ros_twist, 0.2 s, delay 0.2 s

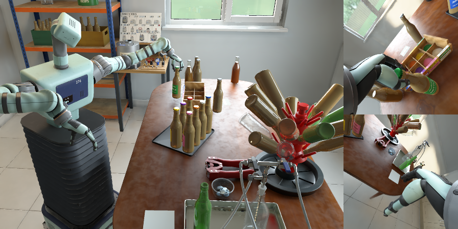R 469 -241 279, 0 0 -100, 94 34 1, 81, tips 13 -10 103, 18 89 104, 3 90 105. L 216 779 205, 0 0 -100, -91 -42 0, 20, tips 13 -22 104, 20 -55 105, 5 -55 105. Base. Camera 1233 -775 899, -49 72 -49, 83 56 0

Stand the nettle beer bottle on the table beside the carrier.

right_twist: {linear: {x: 0.000, y: 0.000, z: 0.000}, angular: {x: 0.00, y: 0.00, z: 0.00}}
right_gripper: {position: 0.081}
right_thumb: {thumb_x: 0.000, thumb_y: 0.000, thumb_z: 0.000}
right_index: {index_x: 0.000, index_y: 0.000, index_z: 0.000}
right_middle: {middle_x: 0.000, middle_y: 0.000, middle_z: 0.000}
left_twist: {linear: {x: -0.007, y: -0.006, z: 0.002}, angular: {x: 0.00, y: 0.00, z: 0.00}}
left_gripper: {position: 0.026}
left_thumb: {thumb_x: 0.000, thumb_y: 0.016, thumb_z: 0.002}
left_index: {index_x: 0.002, index_y: -0.008, index_z: 0.000}
left_middle: {middle_x: 0.000, middle_y: -0.016, middle_z: 0.001}
cmd_vel: {linear: {x: 0.000, y: 0.000}, angular: {z: 0.00}}
